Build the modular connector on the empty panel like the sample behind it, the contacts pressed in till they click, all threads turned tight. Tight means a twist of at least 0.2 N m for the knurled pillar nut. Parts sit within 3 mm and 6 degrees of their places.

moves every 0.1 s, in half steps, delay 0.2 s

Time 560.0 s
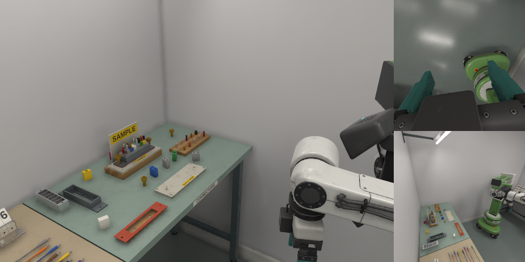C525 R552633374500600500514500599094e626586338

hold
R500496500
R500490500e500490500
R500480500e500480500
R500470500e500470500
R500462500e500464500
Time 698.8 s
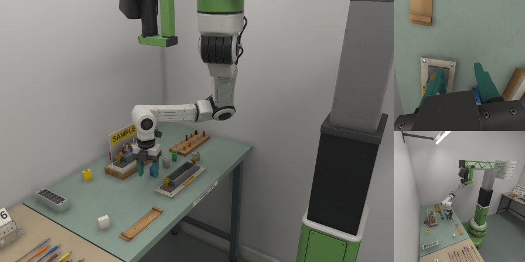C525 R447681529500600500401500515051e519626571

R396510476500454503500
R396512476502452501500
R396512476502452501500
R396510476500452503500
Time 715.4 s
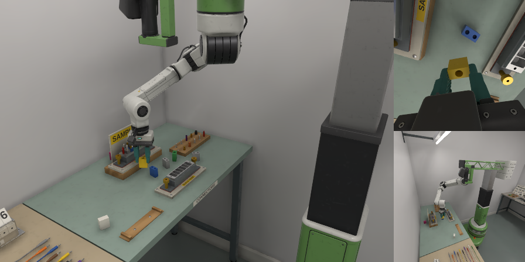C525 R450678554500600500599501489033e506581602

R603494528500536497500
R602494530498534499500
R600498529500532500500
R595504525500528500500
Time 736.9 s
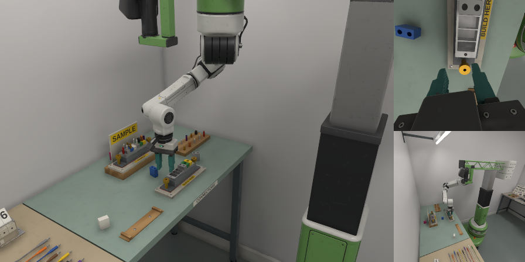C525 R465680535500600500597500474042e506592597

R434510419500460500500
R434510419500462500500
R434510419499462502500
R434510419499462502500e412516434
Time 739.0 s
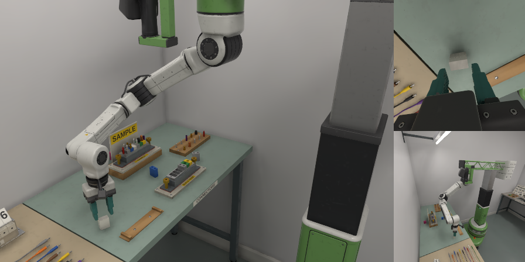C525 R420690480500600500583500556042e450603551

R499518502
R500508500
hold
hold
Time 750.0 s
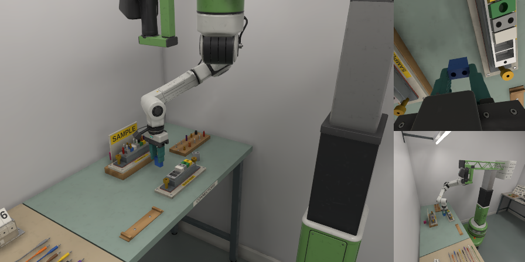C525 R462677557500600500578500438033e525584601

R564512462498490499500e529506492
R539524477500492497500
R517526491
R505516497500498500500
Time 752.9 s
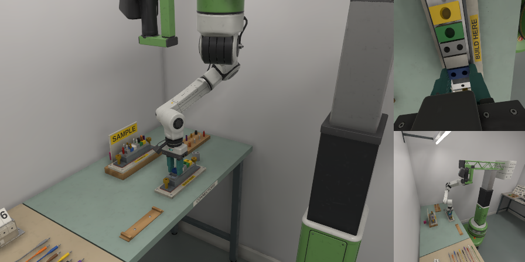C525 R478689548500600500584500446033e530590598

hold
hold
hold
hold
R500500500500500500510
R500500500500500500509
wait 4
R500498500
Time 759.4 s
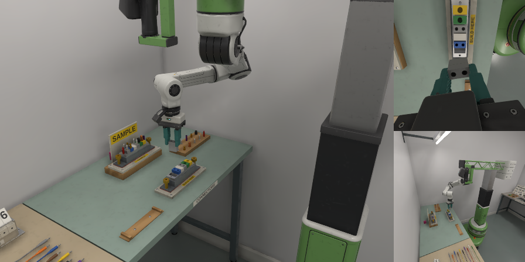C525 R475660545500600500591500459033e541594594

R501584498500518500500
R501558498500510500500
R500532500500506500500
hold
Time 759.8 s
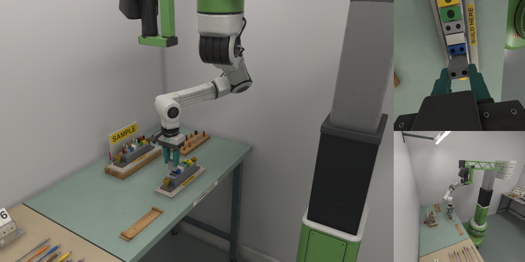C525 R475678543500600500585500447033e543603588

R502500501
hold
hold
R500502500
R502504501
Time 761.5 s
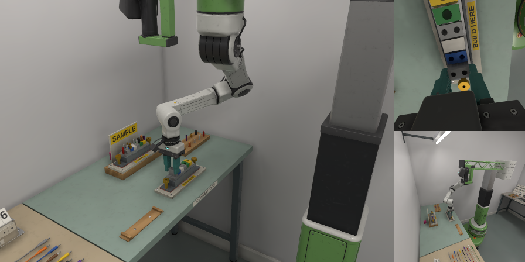C525 R475685544500600500584500446033e543605586

R500510500
R500510500
R502510501
R502510501
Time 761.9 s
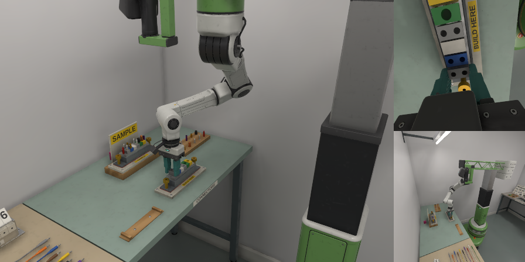C525 R475688544500600500584500446033e543606586

R502508501
R500500500
hold
hold
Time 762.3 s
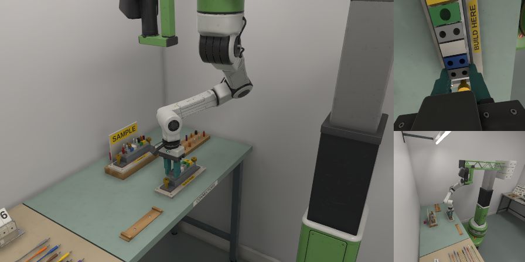C525 R475689544500600500584500446033e543606586

hold
hold
hold
R500500500500500500510
R502500501500500500507
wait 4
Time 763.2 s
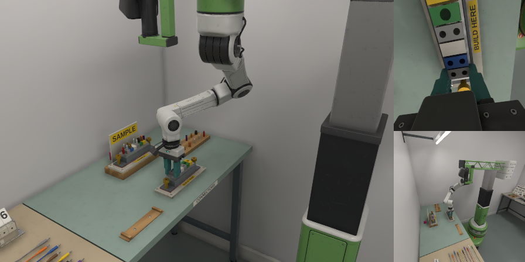C525 R475689544500600500584500446036e543606586

R498494499
R498482499
R502468507
R506452528
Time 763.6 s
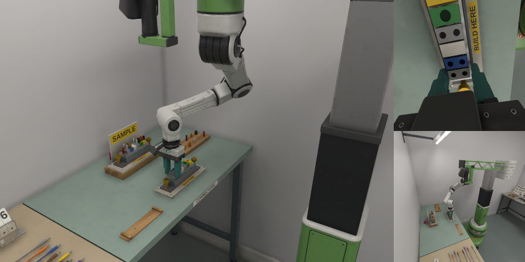C525 R475688544500600500584500446040e543605587

R508450550e528456520
R514470575e539452516
R519492592500502500500e541450512
R520502600e538452510
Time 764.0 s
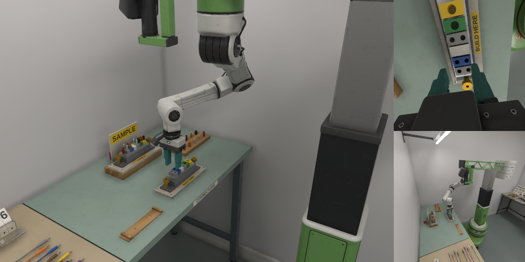C525 R476679552500600500584500446040e548596590

R517506601e532458508
R517508601e526466506
R518508599500502500500e520472503
R518508599e516476502
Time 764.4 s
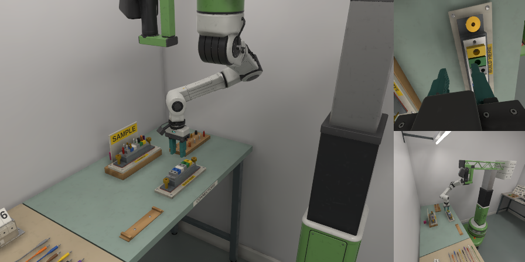C525 R480679573500600500584500445040e555587592

R520508600502502501500e512480502
R518508599e506486502
R518506599500502500500e499490504
R518508599e498496503
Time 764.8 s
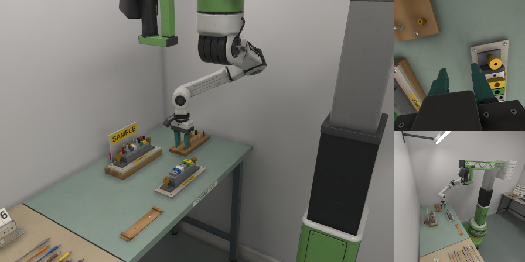C525 R485681595500600500583500444040e558583593

R518510596
R516514589503502500500
R514518572
R509520546
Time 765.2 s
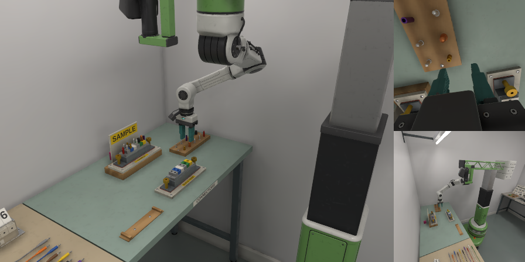C525 R488683616500600500582500443040e555583594

R505518522500500500500
hold
R500502500
hold
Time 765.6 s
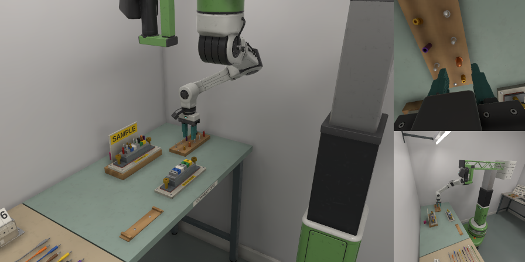C525 R490687625500600500582500443040e553585594

hold
R500508500500500500477
R500520500
R500536500
R500542500
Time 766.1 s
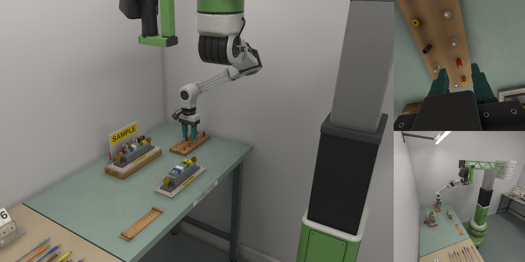C525 R490689625500600500582500443040e552586594

R498538499
R500526500
R503514500
hold
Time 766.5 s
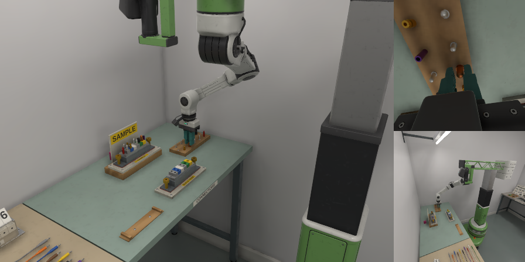C525 R490697625500600500582500443017e549591593

hold
R500498500
R500498500500500500483
hold
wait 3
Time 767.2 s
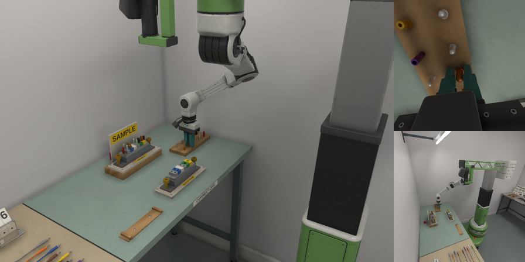C525 R490698625500600500582500443017e549591593

hold
R500498500
R500486500
R498470499
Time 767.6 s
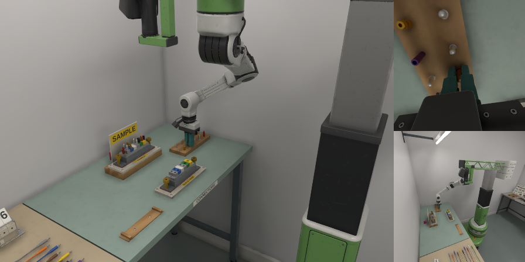C525 R490698625500600500582500443010e549591593

R499444492e526470503
R501424480
R501422454
R499434430500498500500
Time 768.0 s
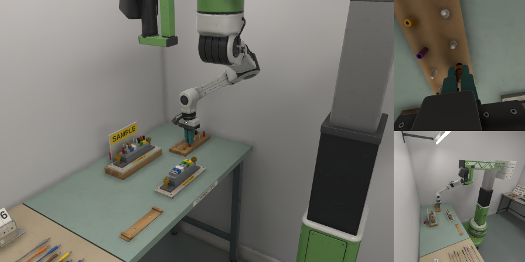C525 R490689624500600500582500443010e554585594

R500456410
R500476400
R500492395498498499500e520504488
R500500395e516516487
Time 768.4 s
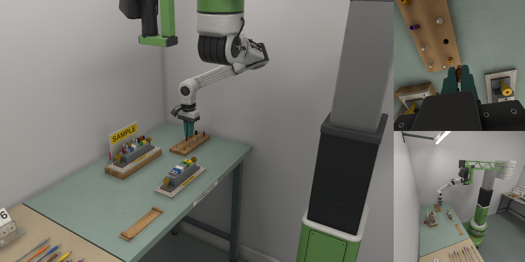C525 R490677608500600501583501444010e561577593

R500506395499498502500e510520488
R498508396499496502500e503522490
R499508402e496528489
R500506410e496530489
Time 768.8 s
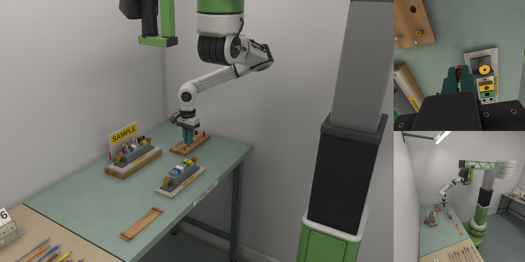C525 R490677585500600501583501445010e564581590

R500504433e496524492
R500502459e494516495
R499502482e497508498
Re498504499
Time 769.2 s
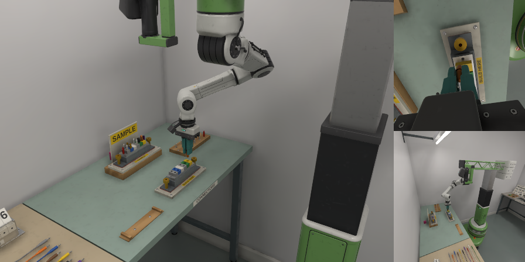C525 R490678568499600500584501446010e563586588

R500500500500498500500
hold
hold
R502502501
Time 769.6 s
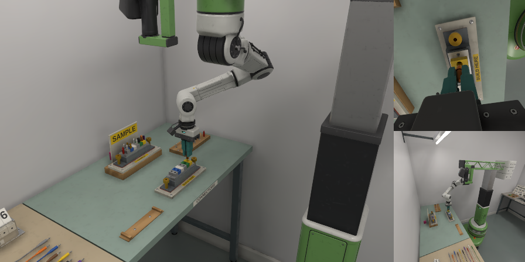C525 R490679567500600500584500446010e563587588

R502506501
R502510501
R500510500
R500508500
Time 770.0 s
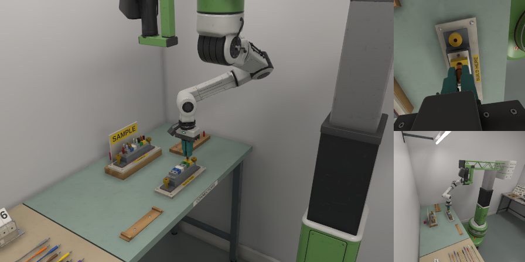C525 R490679567500600500584500446010e563587588

R500508500
R500510500
R500510500
R500510500
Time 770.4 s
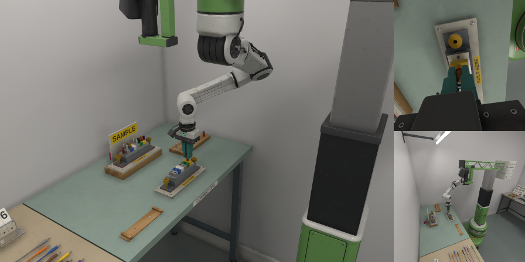C525 R490682567500600500584500446010e562588588

R500510500
R500508500
R500508500
R500510500
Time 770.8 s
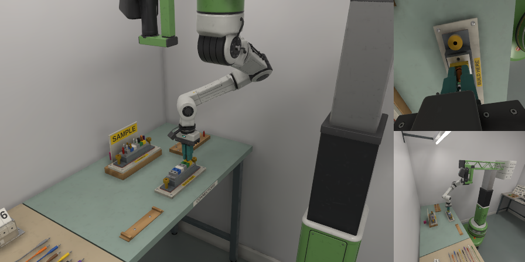C525 R490684567500600500584500447010e562589588

R500512500
R500516500
R500520500
R500524500
R500528500e497520490
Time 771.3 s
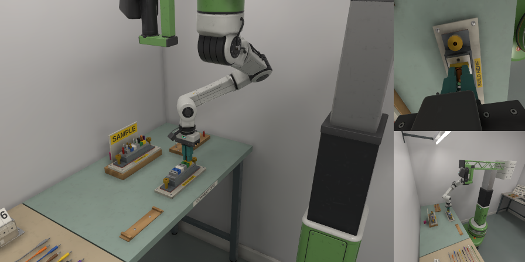C525 R490685567500600500584500447010e562589588

R500532500
R500500500
hold
hold
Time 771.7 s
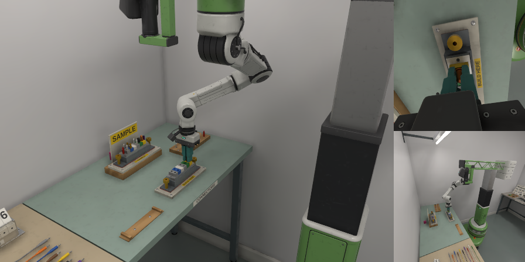C525 R490685567500600500585500447010e562590587

hold
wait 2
R500500500500500500510
R502500501500502500508
hold
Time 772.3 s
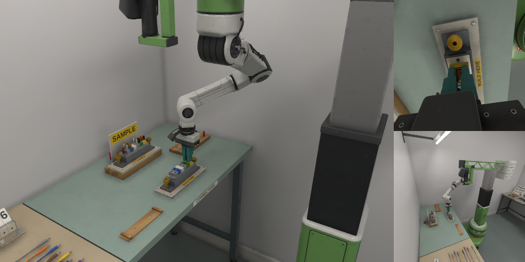C525 R490685567500600500584500447010e562590587

hold
hold
hold
R500498500
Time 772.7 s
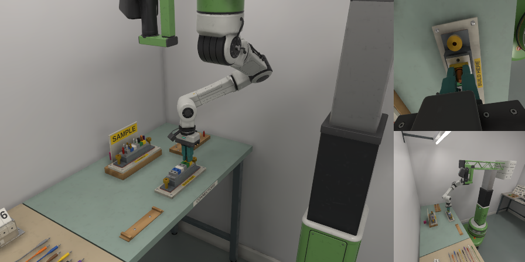C525 R490685567500600500584500446018e562590587

R500484500
R499468502
R499442507
R502418517
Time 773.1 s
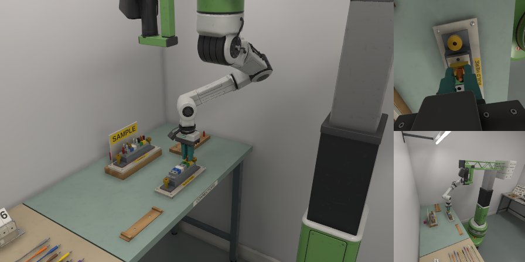C525 R490682567500600500584500446018e562588588

R504420547501500498500e516438515
R506438576502500497500e514442511
R507466597502500497500e511452509
R509490607504502498500e505466507
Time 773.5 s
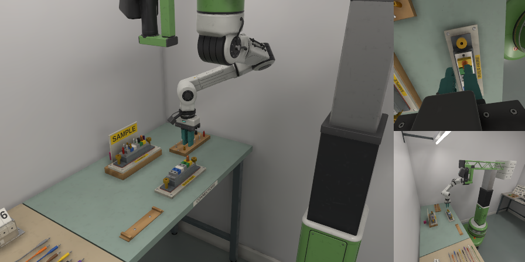C525 R491666577501600501584500446018e565575591

R511510611504502498500e498482506
R511518611504502498500e489494507
R509522610504502498500e487502507
R508524609505500497500e480508509
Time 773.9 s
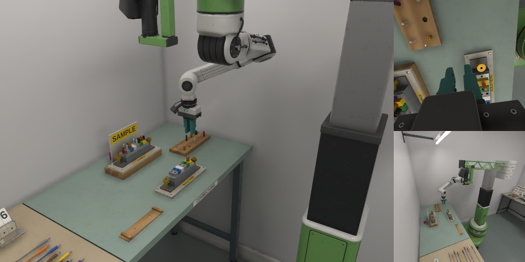C525 R493666601503600504583500445018e565570593

R508524609505500497500
R508522609504502498500
R509522610504502498500
R511524608505502497500
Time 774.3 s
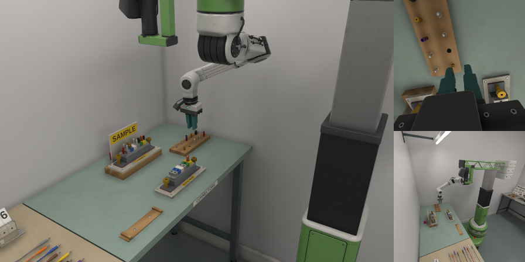C525 R494672625505600506583499444018e559573595

R509526607507502498500
R508526606
R508538596504500498500
R506552582505500497500
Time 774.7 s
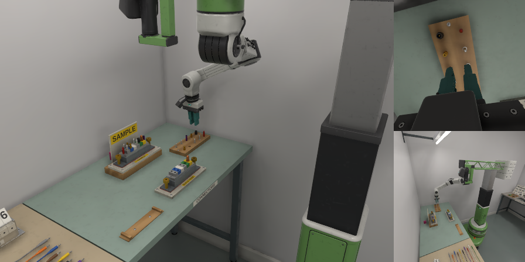C525 R497677648506599509582500443018e549578598

R503550551
R501540521
R501522506503500500500
R500508500
